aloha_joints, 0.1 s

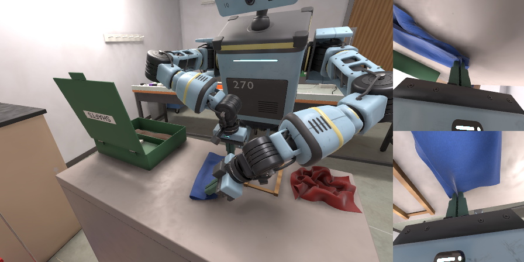R joints 118 13 -114 104 100 -67 87, 364 -15 25, -22 0 -97, 0 -100 0, 2. L joints 105 20 -103 70 122 -44 141, 577 -9 26, -1 -65 -76, 94 25 -22, 2. Torso joints 418. Base. Camera 943 169 420, -78 -45 -44, -48 88 -5
[1.835, 0.343, -1.799, 1.222, 2.126, -0.761, 2.467, 0.02, 2.053, 0.221, -1.988, 1.823, 1.746, -1.166, 1.513, 0.02, 0.418, 0.000, 0.000, 0.000]

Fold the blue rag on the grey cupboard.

[1.812, 0.356, -1.771, 1.221, 2.142, -0.757, 2.432, 0.02, 2.053, 0.221, -1.989, 1.824, 1.745, -1.166, 1.513, 0.00, 0.418, 0.000, 0.000, 0.000]
